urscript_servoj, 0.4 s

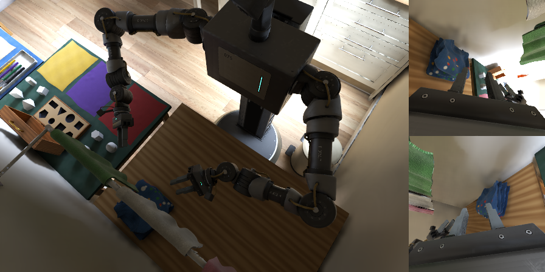R joints 83 69 -111 116 10 -8 -53, 591 -273 1017, 74 62 -27, 26 -63 -73, 40. L joints 81 34 -110 117 14 -43 -50, 593 22 1019, 73 -63 -27, -27 -62 73, 40. Torso joints 737. Base. Camera 618 267 1949, -25 -28 -93, -60 79 -8
servoj([1.4505, 1.1990, -1.9445, 2.0279, 0.1827, -0.1475, -0.9240]) # right
rq_move(162) # right
servoj([1.4194, 0.5898, -1.9141, 2.0503, 0.2401, -0.7549, -0.8747]) # left
rq_move(163) # left
set_torso([0.737])
set_base([0.000, 0.000, 0.0000])

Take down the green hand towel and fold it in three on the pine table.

servoj([1.3216, 1.2617, -1.9308, 2.0658, 0.4907, -0.0725, -1.2290]) # right
servoj([1.2577, 0.5802, -1.9055, 2.1069, 0.7291, -0.7196, -1.5189]) # left
set_base([0.000, 0.000, 0.0002])
